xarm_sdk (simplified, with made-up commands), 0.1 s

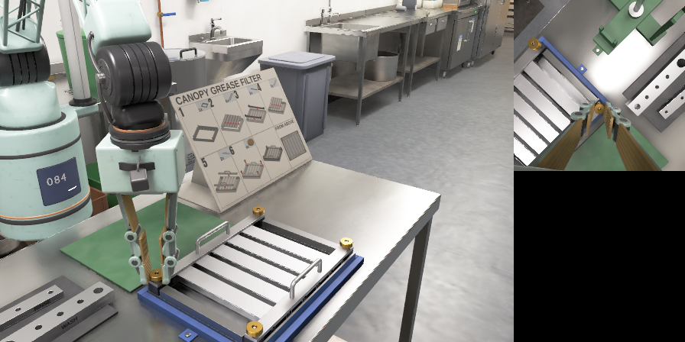R 807 -212 938, 0 0 -100, -80 -60 0, 24. Base. Camera 1357 -640 1422, -56 73 -41, 79 61 0
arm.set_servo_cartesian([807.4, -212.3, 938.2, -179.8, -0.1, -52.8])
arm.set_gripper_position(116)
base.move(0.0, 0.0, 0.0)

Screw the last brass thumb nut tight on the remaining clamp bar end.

arm.set_servo_cartesian([807.5, -212.1, 939.3, -179.8, -0.1, -73.9])
arm.set_gripper_position(78)
base.move(0.0, 0.1, 0.0)
